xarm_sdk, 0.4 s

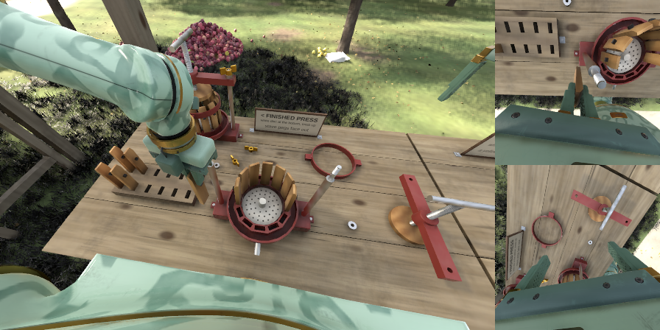R 471 -383 1172, 0 0 -100, -83 -56 0, 110. L 315 156 1050, 0 1 -100, -20 -98 -1, 11. Base. Head 9 54. Camera 137 11 1369, 58 9 -81, 15 -99 0
right.set_servo_cartesian([470.5, -383.5, 1172.2, 179.9, 0.2, -55.7])
right.set_gripper_position(850)
left.set_servo_cartesian([314.8, 155.8, 1050.0, -179.3, -0.1, -11.8])
left.set_gripper_position(86)
base.move(0.0, 0.0, 0.0)
head.move(8.7, 53.9)

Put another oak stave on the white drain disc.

right.set_servo_cartesian([470.5, -383.6, 1172.2, 180.0, 0.3, -55.7])
left.set_servo_cartesian([303.7, 54.9, 1052.8, -179.9, 0.0, -18.0])
left.set_gripper_position(1)
head.move(8.6, 54.0)
